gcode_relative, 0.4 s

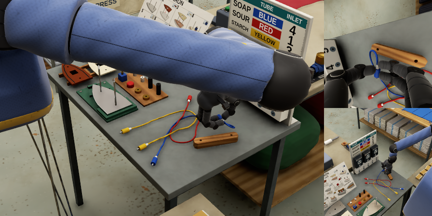R 721 -124 887, 36 6 -93, -93 7 -35, 5, tips 0 -17 159, 15 9 160, -15 13 162. Camera -26 -1113 1827, 38 72 -59, 89 -46 0

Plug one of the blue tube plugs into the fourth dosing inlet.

G91 G1 X46.9 Y9.4 Z-3.5 A6.8 B8.0 C-28.4 S0.0
M100 (thumb) 0.0 1.0 -0.5
M100 (index) 0.0 -1.1 -0.8
